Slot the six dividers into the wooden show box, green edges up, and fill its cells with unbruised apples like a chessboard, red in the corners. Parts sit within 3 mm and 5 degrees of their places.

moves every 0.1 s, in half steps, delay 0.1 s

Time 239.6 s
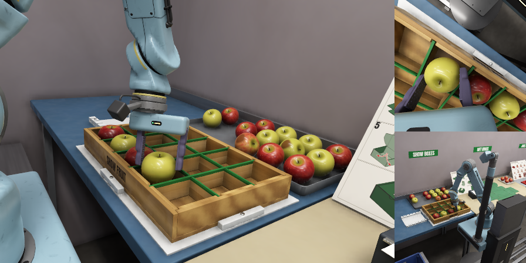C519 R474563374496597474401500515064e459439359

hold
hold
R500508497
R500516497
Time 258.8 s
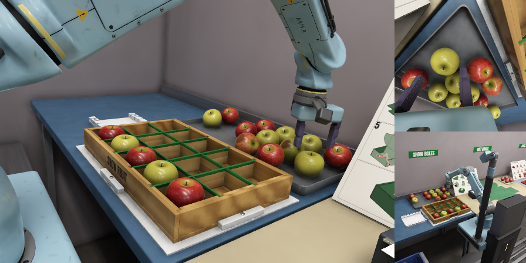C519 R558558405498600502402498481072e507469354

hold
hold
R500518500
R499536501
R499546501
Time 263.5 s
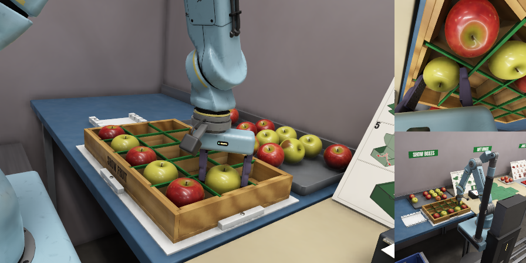C519 R504565369500600500401500514065e481441344

R500504500
hold
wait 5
R500500500500500500510
R500500500500500500504
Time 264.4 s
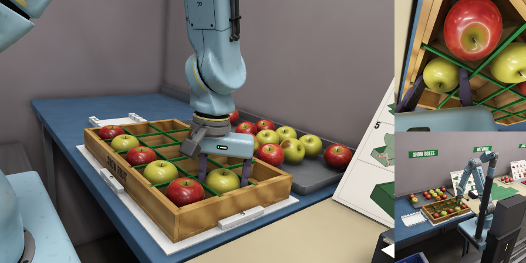C519 R504567369500600500401500514065e482441345

hold
hold
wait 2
R500498500
R499494501
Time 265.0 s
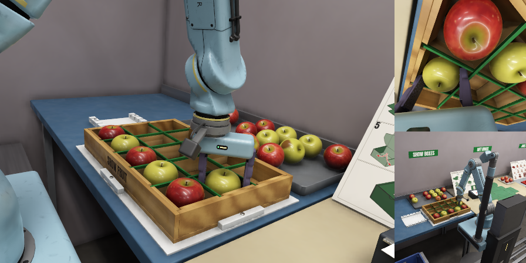C519 R504567369500600500401500514069e482441345

R499476501
R503462506
R519468526503502494500
R536484554505502487503
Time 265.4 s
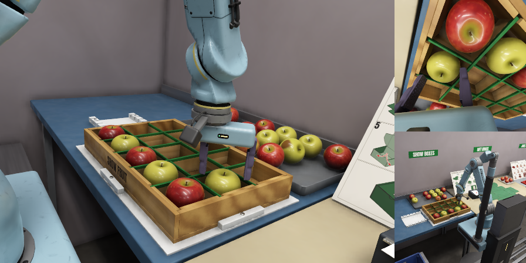C519 R505561370501600501401501515069e479439342

R548496573508502485500
R554498581509502483500
R556500584509502481500
R553500584509502481500
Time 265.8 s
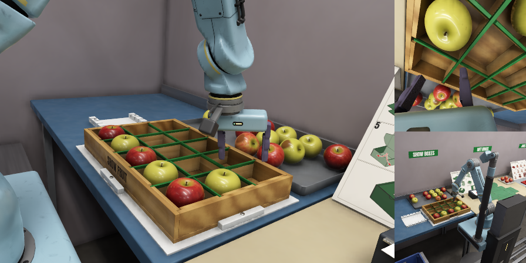C519 R515560386512599506402511517072e478441349

R555500583509502481500
R555500580509502483500
R547502571508502485500
R540504558506502486500
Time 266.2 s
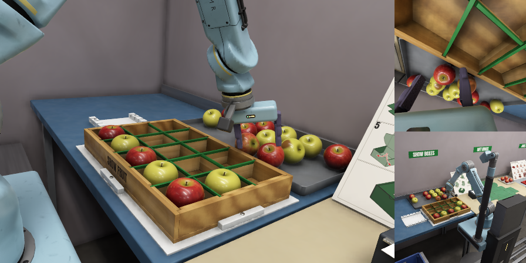C519 R527560404525596512404523519072e478447360

R529504546505502490500
R521506535505502493500
R512504519
hold
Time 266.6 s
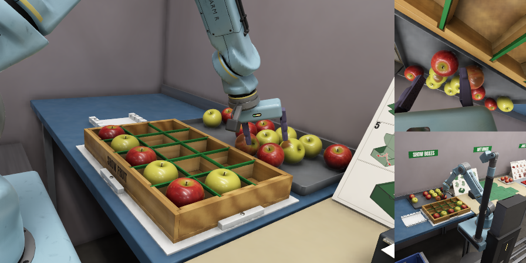C519 R533561413532594515406528521072e478452367

hold
hold
hold
R507518502
R514534503
